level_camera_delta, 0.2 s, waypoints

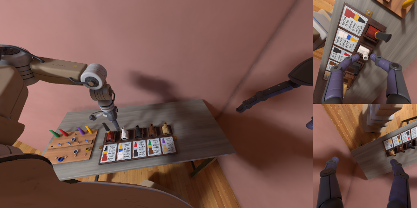R 295 203 160, 0 100 0, -94 0 34, 126, tips 0 -74 146, 0 74 147. L -227 501 324, -3 100 -3, -61 1 80, 26, tips 0 21 146, 0 -21 146. Base. Head 20 45. Camera 651, 0 71 70, 100 0 0

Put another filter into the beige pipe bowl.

R500500500500500500500i500500500 L474464481500500500501t500500500i500500500 B500500500
